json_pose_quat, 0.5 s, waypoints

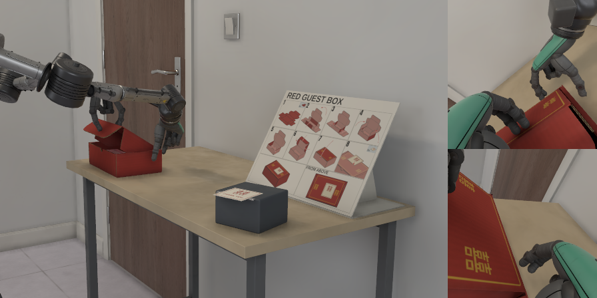R 628 -109 809, -19 21 -96, 61 79 5, 81, tips 15 -1 124, 23 95 125, 6 95 125, -10 40 66, -22 39 60. L 503 -34 895, 17 -2 -99, -99 -1 -17, 45, tips 15 -16 124, 23 -76 125, 6 -77 125, -10 -40 66, -21 -39 60. Base. Camera -123 -1704 1146, 52 84 -18, 85 -52 1
{"right": {"position": [0.628, -0.109, 0.809], "rotation": [0.126, -0.319, -0.937, -0.069], "gripper": 0.081, "thumb": [0.015, -0.001, 0.124], "index": [0.023, 0.095, 0.125], "middle": [0.006, 0.095, 0.125], "ring": [-0.010, 0.040, 0.066], "little": [-0.022, 0.039, 0.060]}, "left": {"position": [0.503, -0.034, 0.895], "rotation": [0.053, -0.706, 0.703, -0.065], "gripper": 0.045, "thumb": [0.015, -0.016, 0.124], "index": [0.023, -0.076, 0.125], "middle": [0.006, -0.077, 0.125], "ring": [-0.010, -0.040, 0.066], "little": [-0.021, -0.039, 0.060]}, "base": [0.000, 0.000, 0.000]}

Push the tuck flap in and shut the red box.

{"right": {"position": [0.619, -0.105, 0.800], "rotation": [0.124, -0.321, -0.936, -0.070], "gripper": 0.082, "little": [-0.021, 0.039, 0.060]}, "left": {"position": [0.503, -0.034, 0.894], "rotation": [0.052, -0.706, 0.703, -0.063], "thumb": [0.015, -0.017, 0.124], "middle": [0.006, -0.076, 0.125], "little": [-0.021, -0.039, 0.059]}}
